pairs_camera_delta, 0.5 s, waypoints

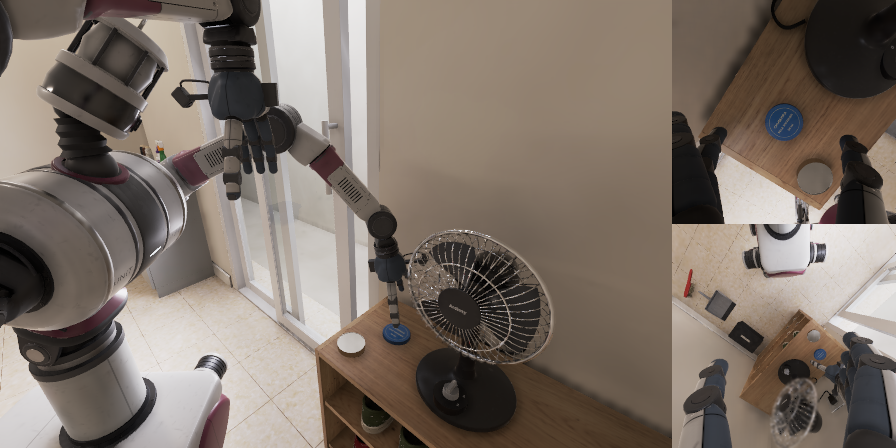R -138 -77 489, 3 92 39, 2 -39 92, 126, tips 0 -75 145, 23 74 147, 0 74 147, -23 74 147. L 166 207 822, 25 91 32, -27 39 -88, 126, tips 0 75 145, 23 -103 129, 0 -74 147, -23 -103 129. Camera 629, -5 -92 -39

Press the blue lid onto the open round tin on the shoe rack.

R: position x=-5 y=+44 z=+18 rotation rx=+0.1 ry=+0.5 rz=-1.1 | L: position x=+4 y=+37 z=+15 rotation rx=+0.2 ry=+0.4 rz=-1.1 thumb thumb_x=+0 thumb_y=+0 thumb_z=+0 index index_x=+0 index_y=+0 index_z=+0 middle middle_x=+0 middle_y=+0 middle_z=+0 ring ring_x=+0 ring_y=+0 ring_z=-1
